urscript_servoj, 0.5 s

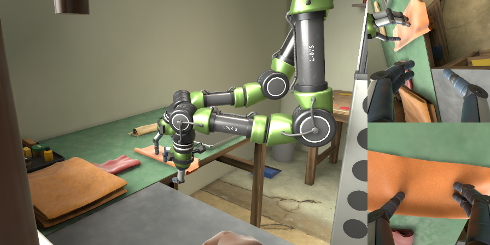R joints -30 18 68 -24 -53 -140, 574 23 17, -1 0 -100, -100 1 1, 97, tips 0 -58 146, 12 56 146, -12 56 146. L joints 13 -16 111 4 -92 -50, 438 220 63, 56 -43 -71, -56 43 -71, 57, tips 0 38 145, 12 -36 147, -12 -37 146. Torso joints 669. Base. Camera -74 1053 534, 46 -83 -30, -87 -48 -1
servoj([-0.5235, 0.3105, 1.1832, -0.4214, -0.9182, -2.4511]) # right
rq_move(60) # right
set_thumb([0.000, -0.058, 0.146]) # right
set_index([0.012, 0.056, 0.146]) # right
set_middle([-0.012, 0.056, 0.146]) # right
servoj([0.2317, -0.2743, 1.9329, 0.0676, -1.6040, -0.8773]) # left
rq_move(139) # left
set_thumb([0.000, 0.038, 0.145]) # left
set_index([0.012, -0.036, 0.147]) # left
set_middle([-0.012, -0.037, 0.146]) # left
set_torso([0.669])
set_base([0.000, 0.000, 0.0000])

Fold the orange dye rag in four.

servoj([-0.5249, 0.3019, 1.2147, -0.4157, -0.9405, -2.4619]) # right
rq_move(103) # right
set_thumb([0.000, -0.043, 0.146]) # right
set_index([0.012, 0.042, 0.146]) # right
set_middle([-0.012, 0.044, 0.147]) # right
rq_move(138) # left
set_index([0.012, -0.037, 0.147]) # left
set_base([0.000, 0.000, -0.0001])
